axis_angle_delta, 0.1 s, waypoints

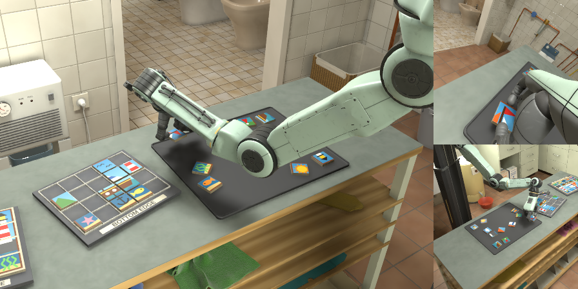R 716 -172 49, 11 -3 -99, -21 -98 0, 24, tips 23 26 129, 22 86 131, 8 52 78, -13 50 70. Base. Camera -22 860 891, 41 -71 -57, -85 -52 4

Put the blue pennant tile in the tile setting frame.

position: 0.7 1.6 0.0; rotation: 0.01 -0.01 1.00 5.0; gripper: 1.0; thumb: -0.1 0.8 -0.2; index: 0.1 -0.9 -0.3; middle: 0.0 0.0 -0.1; ring: 0.0 0.0 0.0
base: 0.0 0.0 0.0
